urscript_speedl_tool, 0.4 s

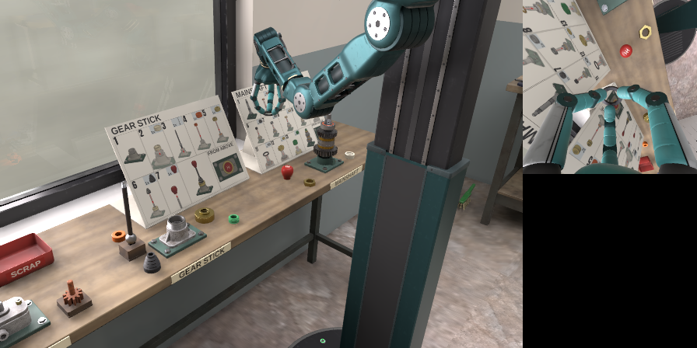R 35 501 1425, 1 100 -1, -16 -1 -99, 23, tips 0 -15 151, 19 11 152, -20 11 152. Base. Camera 739, 1 46 89, 100 -2 0

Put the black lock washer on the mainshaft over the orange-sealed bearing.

speedl(in_tool([0.002, -0.001, 0.000, 0.00, 0.00, 0.00]), a=5)
rq_move(241)
set_thumb([0.000, 0.000, 0.000])
set_index([0.000, 0.000, 0.000])
set_middle([0.000, 0.000, 0.000])
set_base([-0.001, 0.000, -0.502])
